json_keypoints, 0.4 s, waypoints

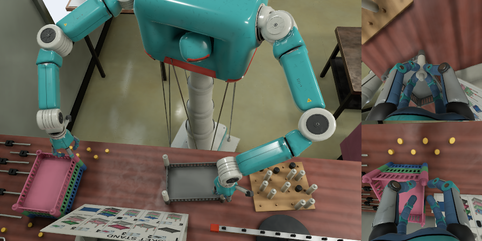R 555 -346 176, 11 -4 -99, 45 89 2, 35, tips 0 -24 123, 24 0 123, 0 24 123, -24 0 123. L 438 282 114, 0 0 -100, 77 64 0, 14, tips 0 13 122, 14 0 121, 0 -14 122, -14 0 121. Base. Camera 788 326 1168, -46 -27 -85, -42 91 -6
{"right": {"points": [541.2, -341.4, 295.4, 542.3, -370.6, 175.8, 567.1, -321.4, 176.6], "thumb": [0.0, -24.3, 123.3], "index": [24.3, 0.0, 122.9], "middle": [0.0, 24.2, 123.1], "ring": [-24.3, 0.0, 122.9]}, "left": {"points": [437.3, 281.8, 233.9, 450.5, 292.8, 114.0, 424.6, 271.1, 113.9], "thumb": [0.0, 13.1, 121.5], "index": [13.7, 0.0, 121.1], "middle": [0.0, -14.1, 121.9], "ring": [-13.6, 0.0, 121.3]}, "base": [0.0, 0.0, 0.000]}

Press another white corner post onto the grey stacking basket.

{"right": {"points": [540.9, -341.2, 295.3, 542.1, -370.3, 175.7, 566.7, -321.4, 176.5], "thumb": [0.0, -24.4, 123.3], "index": [24.7, 0.0, 123.4], "middle": [0.0, 24.3, 123.3], "ring": [-24.7, 0.0, 123.4]}, "left": {"points": [436.1, 282.6, 218.8, 444.0, 288.8, 98.8, 428.6, 276.0, 98.8], "thumb": [0.0, -17.8, 95.4], "index": [-26.4, 0.0, 80.7], "middle": [0.0, 27.2, 79.4], "ring": [26.3, 0.0, 81.4]}, "base": [-1.0, 0.0, 0.000]}
